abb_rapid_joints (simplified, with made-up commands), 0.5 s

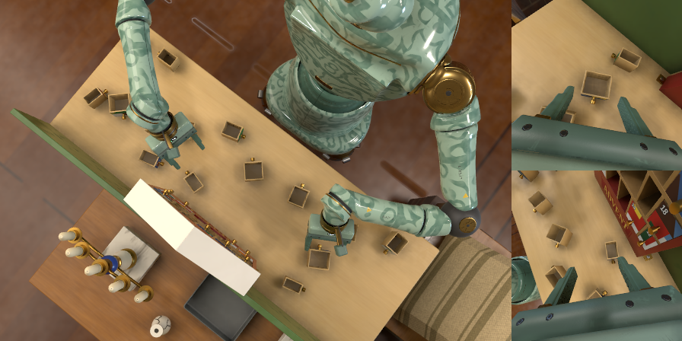R joints 97 47 -86 97 123 -78 -9, 556 -155 158, 11 47 -88, 98 -22 0, 70. L joints 66 51 -68 121 75 -120 131, 528 277 82, 49 28 -82, 50 -87 0, 76. Torso joints 254. Base. Camera 569 84 1335, -8 -6 -100, -62 79 0
T_ROB_R: MoveAbsJ [97.0,47.4,-86.0,96.9,123.2,-77.9,-8.8], v10, fine, tool0;
T_ROB_R: g_MoveTo 70.3;
T_ROB_L: MoveAbsJ [66.4,50.7,-67.8,120.5,74.5,-119.8,131.0], v10, fine, tool0;
T_ROB_L: g_MoveTo 75.8;
Set_torso [253.9];
Set_base [0.0,0.0,0.0];

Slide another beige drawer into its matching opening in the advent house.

T_ROB_R: MoveAbsJ [94.7,39.3,-83.8,81.4,145.5,-110.0,-52.6], v150, fine, tool0;
T_ROB_L: MoveAbsJ [66.5,50.7,-67.8,120.5,74.6,-119.9,131.1], v10, fine, tool0;
Set_base [-0.1,0.0,0.0];
